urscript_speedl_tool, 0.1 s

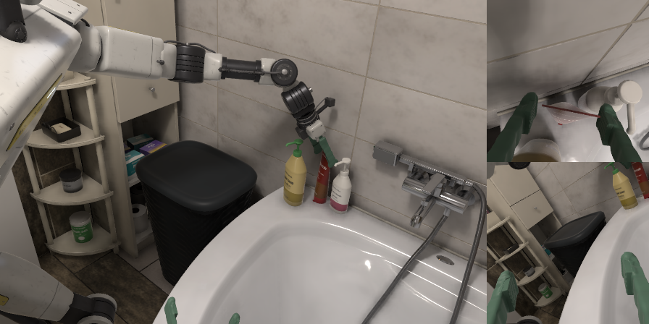R -63 729 597, -8 7 99, 93 37 4, 124. L 284 710 1220, 46 87 18, 37 0 -93, 73. Camera 892, 1 52 85, 100 -3 0

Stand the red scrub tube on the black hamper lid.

speedl(in_tool([0.000, 0.000, 0.000, 0.00, 0.00, 0.00]), a=5) # right
rq_move(0) # right
speedl(in_tool([0.002, -0.001, -0.003, 0.00, 0.00, 0.00]), a=5) # left
rq_move(187) # left
